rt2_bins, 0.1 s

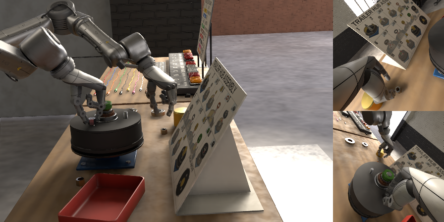R 563 -45 142, 0 -1 -100, 88 48 -1, 5, tips 16 36 134, 17 67 135, 7 48 72, -11 44 63. L 749 186 79, 0 -1 -100, -87 49 0, 17, tips 15 -27 134, 16 -74 135, 7 -47 80, -11 -43 71. Base. Camera 788 -1104 487, -2 95 -30, 100 1 -4

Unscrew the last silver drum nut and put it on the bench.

0 128 128 128 128 128 129 241 128 128 128 128 129 128 128 128 128 128 128 128 128 128 128 128 128 128 214 128 128 128 128 128 128 128 128 128 128 128 128 128 128 128
